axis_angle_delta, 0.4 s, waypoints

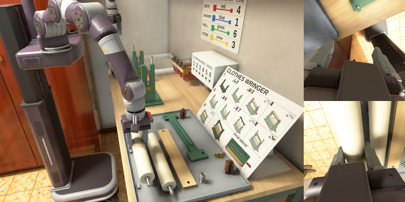R 351 -582 89, 0 0 -100, 100 3 0, 48. L 346 199 350, 1 0 -100, -56 -83 -1, 94. Base. Camera 290 -1189 592, 17 86 -47, 98 -21 -3

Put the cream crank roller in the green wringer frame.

right position: 0.6 5.5 9.3; rotation: -0.01 0.01 -1.00 26.3; gripper: 3.8
left position: 0.0 0.0 0.0; rotation: -0.94 0.34 -0.08 0.1
